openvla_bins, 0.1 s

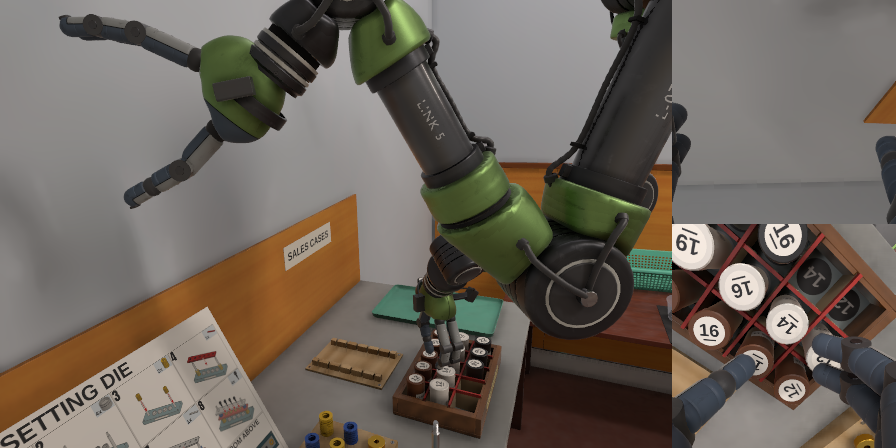R 199 255 870, 7 96 26, 32 22 -92, 39, tips 0 -29 146, 12 28 146, -12 27 146. L -198 -97 396, -98 19 3, 19 94 28, 126, tips 0 75 145, 12 -74 147, -12 -74 147. Base. Camera 604, -6 -96 -28

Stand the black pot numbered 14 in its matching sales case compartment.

131 122 147 128 128 128 79 128 128 128 128 128 128 128 128 128 128 128 128 128 128 128 255 128 128 128 128 128 128 128 128 128 128 128 128
